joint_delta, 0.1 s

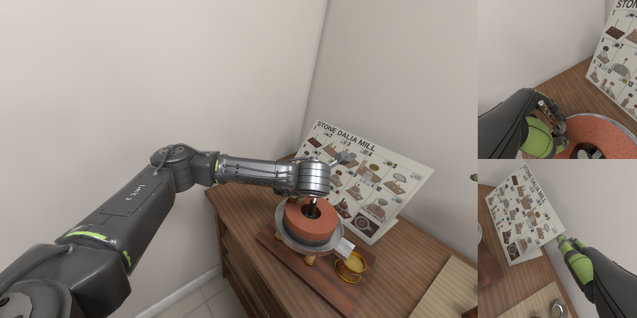R joints 80 57 -52 106 69 -92 36, 514 -280 326, -1 0 -100, 100 9 -1, 30, tips 56 104 74, 27 144 96, 4 154 102, -18 145 97, -40 123 85. L joints 81 23 -85 100 42 -103 129, 551 86 181, 25 -18 -95, -60 -80 -1, 21, tips 16 -29 124, 24 -64 126, 6 -65 126, -10 -41 66, -22 -39 59. Torso joints 455. Base. Head 28 36. Camera 102 39 620, 72 38 -58, 47 -89 0

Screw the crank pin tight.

R500500500501500500501499t500500501i500500500m500500499r500500500l500500500 L502562496544503615379481t503469487i497515494m499515493r500500498l501500497 B500500500
